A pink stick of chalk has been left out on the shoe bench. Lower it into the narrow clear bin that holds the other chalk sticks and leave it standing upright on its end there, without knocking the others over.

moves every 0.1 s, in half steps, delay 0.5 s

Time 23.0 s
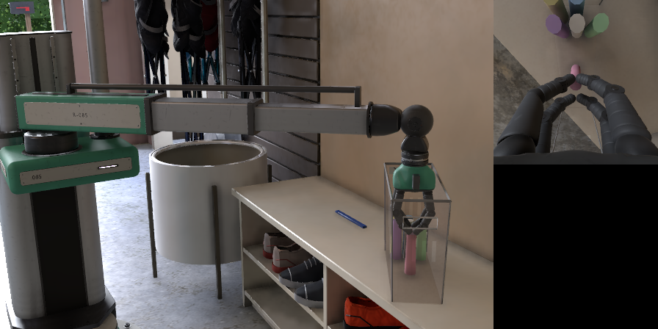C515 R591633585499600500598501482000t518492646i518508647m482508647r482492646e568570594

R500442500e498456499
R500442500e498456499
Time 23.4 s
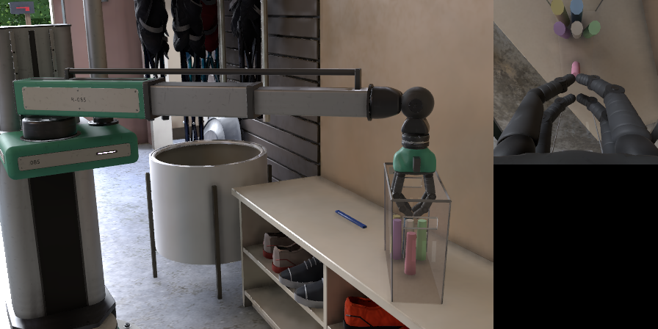C515 R591623585499600500598501482000t518492646i518508647m482508647r482492646e568560594

R499444502e500456500
R499444502e500456500
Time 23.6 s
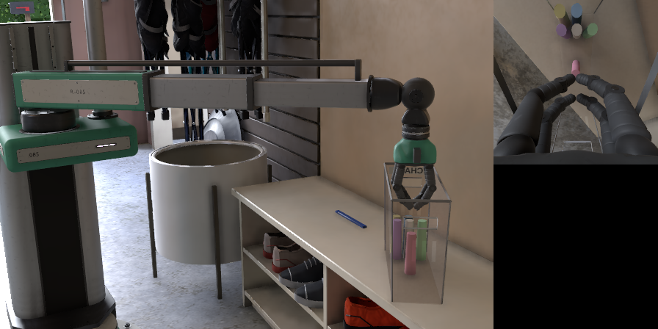C515 R591618585499600500598501482000t518492646i518508647m482508647r482492646e568555594

R500446500e500458500
R503454499e501456498
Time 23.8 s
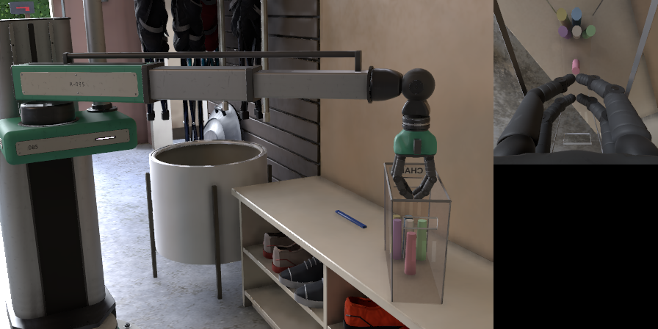C515 R591613585499600500598501482000t518492646i518508647m482508647r482492646e568550594

R500466500e501466498
R500482500e498482499
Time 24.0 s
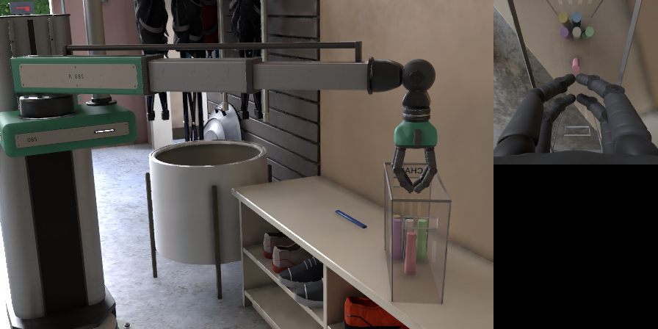C515 R591608585499600500598501482000t518492646i518508647m482508647r482492646e568545594

hold
hold
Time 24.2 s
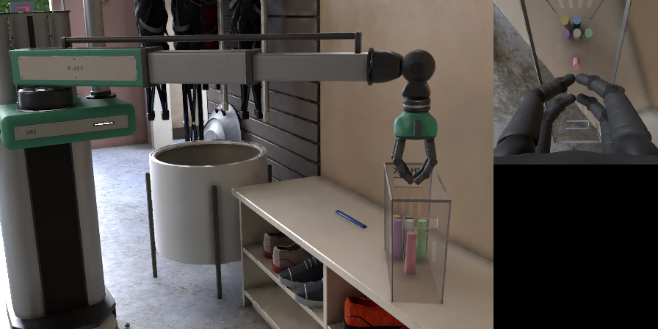C515 R591603585499600500598501482000t518492646i518508647m482508647r482492646e568540594

Rt500498500i500502500m500502500r500498500
Rt500489500i500510500m500510500r500490500
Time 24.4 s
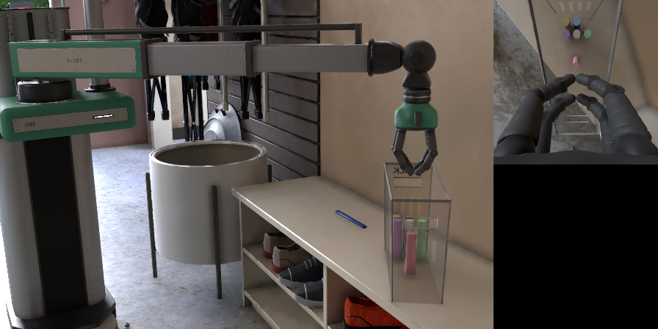C515 R591598585499600500598501482000t518492646i518508647m482508647r482492646e568536594

Rt500481500i500518500m500518500r500482500
Rt500475500i500525500m500525500r500475500
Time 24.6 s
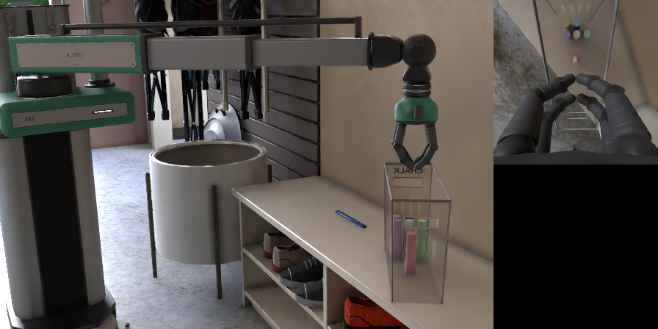C515 R591597585499600500598501482000t518492646i518508647m482508647r482492646e568535594

Rt500474500i500528500m500528500r500472500
Rt500473500i500529500m500529500r500471500
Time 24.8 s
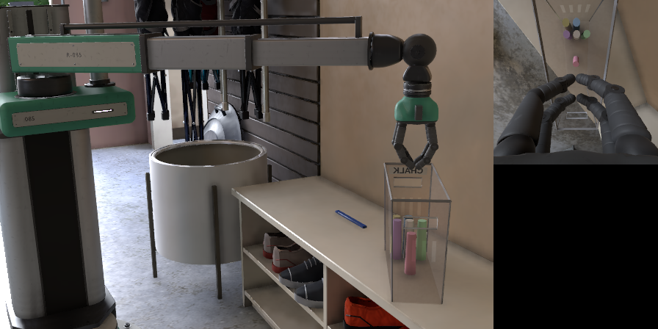C515 R591597585499600500598501482000t518492646i518508647m482508647r482492646e568535594

Rt500473500i500529500m500529500r500471500
Rt500472500i500529500m500528500r500472500
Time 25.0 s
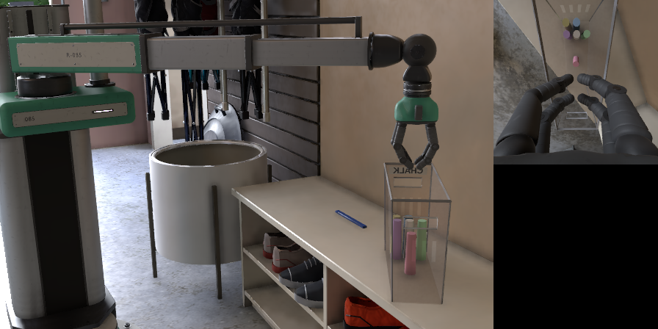C515 R591597585499600500598501482017t518483647i518516647m482516647r482484646e568535594

Rt500477500i500525499m500525499r500476499
Rt500486500r500484499
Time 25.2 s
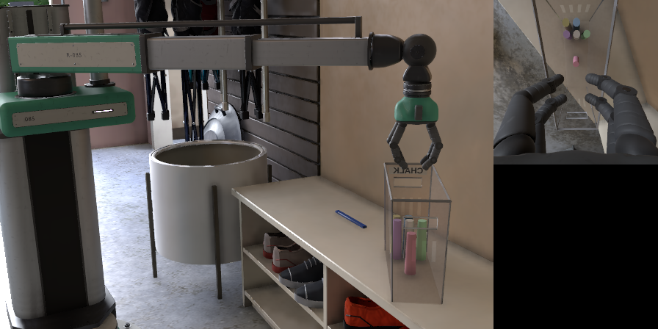C515 R591597585499600500598501482049t518467647i518531647m482531647r482469647e568535594

Rt500494499
Rt500498500
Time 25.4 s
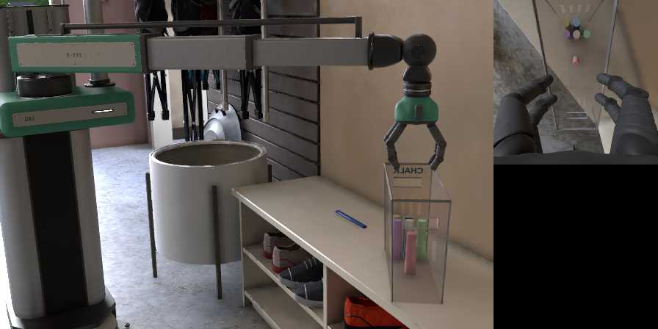C515 R591597585499600500598501482083t518450647i518549647m482549647r482451647e568535594

hold
hold
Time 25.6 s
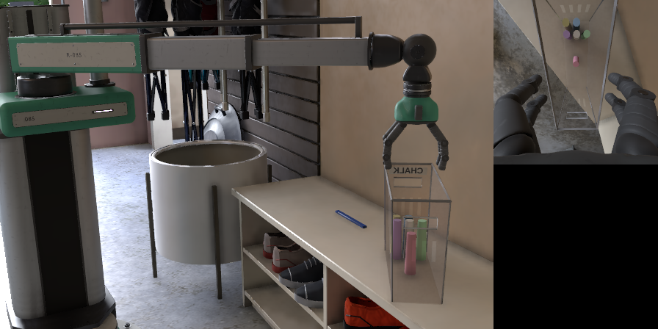C515 R591597585499600500598501482118t518432647i518566647m482566648r482434647e568535594

hold
hold
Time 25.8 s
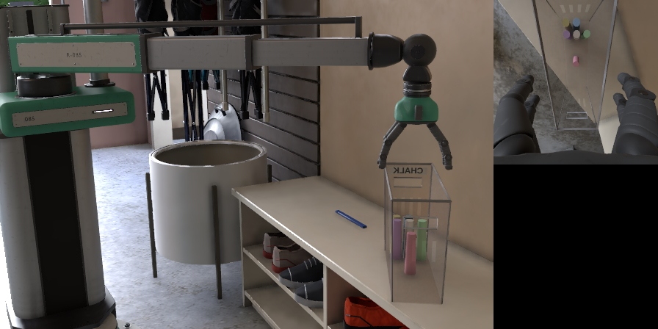C515 R591597585499600500598501482126t518427647i518574646m482574646r482427646e568535594

hold
hold
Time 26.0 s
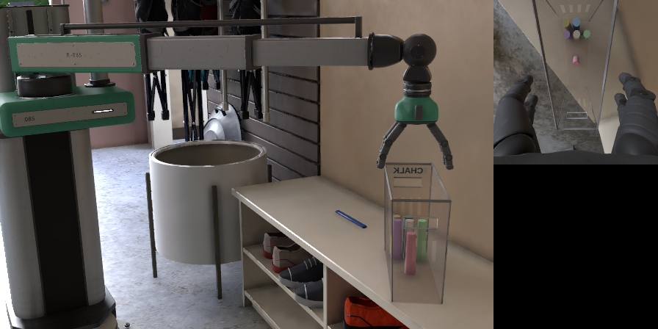C515 R591597585499600500598501482126t518426647i518574646m482574646r482426646e568535594

hold
hold
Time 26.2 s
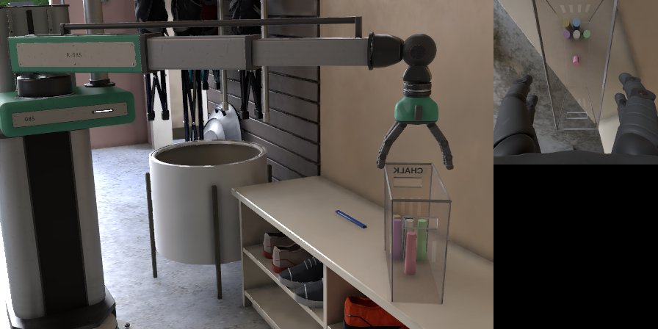C515 R591597585499600500598501482126t518426647i518574646m482574646r482426646e568535594

hold
hold
